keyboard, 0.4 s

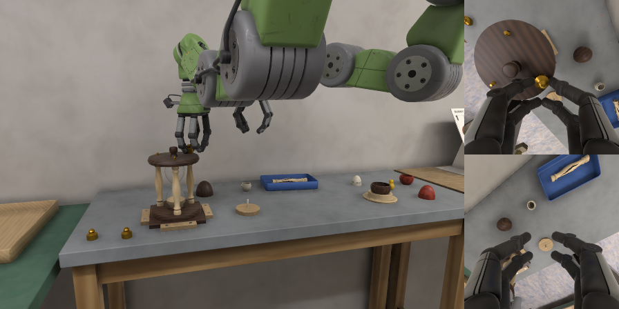R 64 107 947, -1 100 0, 95 0 -31, 32, tips 19 -24 146, 18 24 146, -18 24 146, -18 -23 146. L -105 146 828, 0 100 0, 39 0 92, 20, tips 19 18 147, 18 -18 147, -18 -7 143, -18 7 143. Base. Camera 334, 0 20 98, 100 1 0

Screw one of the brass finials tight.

L> d1 r4 w5 q15 z8 thumb 0 5 0 index 0 -5 0 middle 0 -4 0 ring 0 4 0
